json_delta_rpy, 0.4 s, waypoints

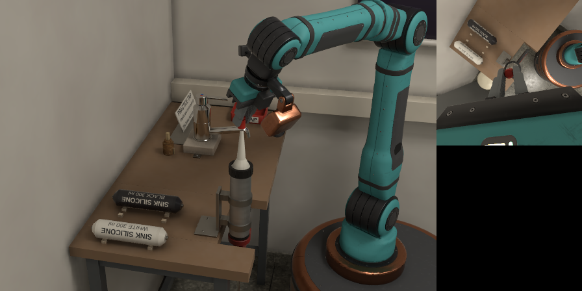R 290 492 321, 38 -17 -91, -41 -91 0, 17. Camera -218 1541 891, 42 -77 -48, -88 -48 0

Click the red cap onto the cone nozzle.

{"arm": {"position": {"x": -1.6, "y": 1.4, "z": -25.3}, "grip": 0.00}}
